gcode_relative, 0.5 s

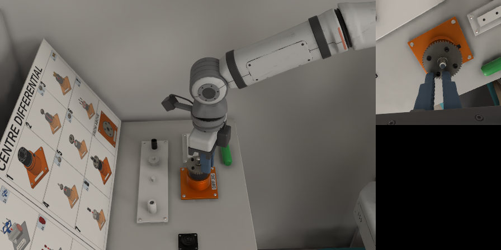R 563 -19 79, 0 0 -100, -36 -93 0, 10. Base. Camera 595 675 794, 1 -76 -65, -100 0 -2

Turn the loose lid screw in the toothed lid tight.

G91 G1 X-0.3 Y-2.6 Z-0.2 A0.1 B-0.1 C20.7 S0.2
